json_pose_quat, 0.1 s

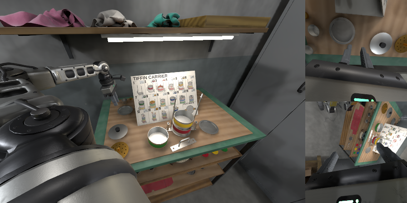R 222 -260 1267, 11 52 -85, -13 85 50, 110. L 264 588 993, 12 -11 -99, -60 -80 2, 26. Base. Head 49 35. Camera 98 66 1354, 54 61 -58, 75 -66 0
{"right": {"position": [0.222, -0.260, 1.267], "rotation": [0.071, -0.049, 0.960, 0.266], "gripper": 0.110}, "left": {"position": [0.264, 0.588, 0.993], "rotation": [0.034, 0.947, -0.312, 0.072], "gripper": 0.026}, "base": [0.000, 0.000, 0.000], "head": [0.848, 0.619]}

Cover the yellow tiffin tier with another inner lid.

{"right": {"position": [0.223, -0.260, 1.267]}, "left": {"position": [0.281, 0.631, 0.978], "rotation": [0.026, 0.928, -0.366, 0.065]}, "head": [0.847, 0.619]}
